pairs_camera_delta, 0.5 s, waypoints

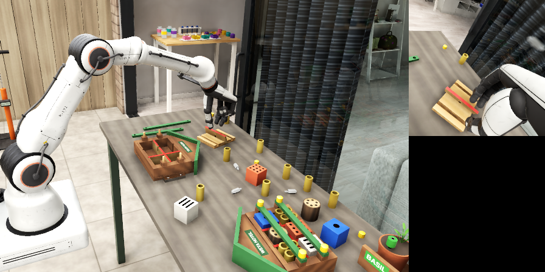R 45 -56 1510, -6 89 45, 65 -30 69, 32, tips 21 40 177, 33 93 178, 9 93 178, -14 57 94, -30 55 84. Base. Camera 720, 4 -90 -44

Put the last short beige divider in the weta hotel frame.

position x=+30 y=+9 z=+39 rotation rx=-0.5 ry=+5.8 rz=+2.1 grip=+1 thumb thumb_x=+0 thumb_y=+0 thumb_z=+0 middle middle_x=+0 middle_y=+0 middle_z=+0 ring ring_x=+0 ring_y=+1 ring_z=+0 little little_x=+0 little_y=+0 little_z=-1 | base forward=+0 left=+0 turn_left=+0.0
